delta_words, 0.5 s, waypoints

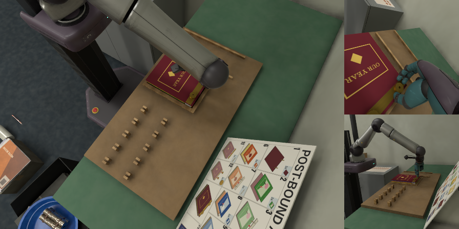R 95 635 377, 1 100 -1, 18 1 98, 28, tips 15 26 124, 24 69 126, 6 68 125, -10 40 66, -21 39 60. Base. Camera 702, -4 94 34, 100 4 0

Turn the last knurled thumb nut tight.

R near 2 ccw 32 tipleft 1 close 1t500500501i500500500m500500500r500500500l499500499 B500500500
